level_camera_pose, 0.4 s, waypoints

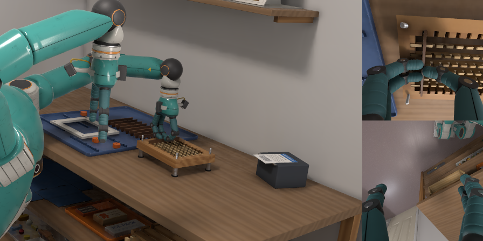R -133 368 1245, 0 100 0, -20 0 98, 126, tips 0 -75 146, 12 74 147, -12 74 147. L 10 581 1865, 1 100 0, 62 -1 -79, 0, tips 0 8 129, 12 -7 130, -12 -7 130. Base. Camera 637, 3 26 96, 99 -11 0
R467592561500600500480500598126t500500500i500500500m500500500 L503645716501600500562499421000t500500500i500500500m500500500 B500500500

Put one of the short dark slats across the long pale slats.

L502646716499600500562500421003t500503500i500497500m500497500
